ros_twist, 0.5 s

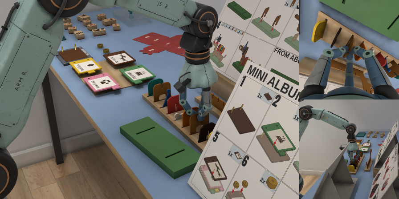R 504 -8 865, 1 -1 -100, 12 99 -1, 0, tips 0 -9 146, 5 5 146, -6 5 145. Base. Camera -113 -779 1429, 46 75 -46, 84 -55 -5

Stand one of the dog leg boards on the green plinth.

twist: {linear: {x: -0.030, y: -0.012, z: 0.095}, angular: {x: 0.00, y: 0.00, z: 0.04}}
gripper: {position: 0.021}
thumb: {thumb_x: 0.000, thumb_y: 0.000, thumb_z: 0.000}
index: {index_x: 0.002, index_y: 0.002, index_z: 0.004}
middle: {middle_x: 0.002, middle_y: -0.001, middle_z: -0.001}
cmd_vel: {linear: {x: 0.000, y: 0.000}, angular: {z: 0.000}}
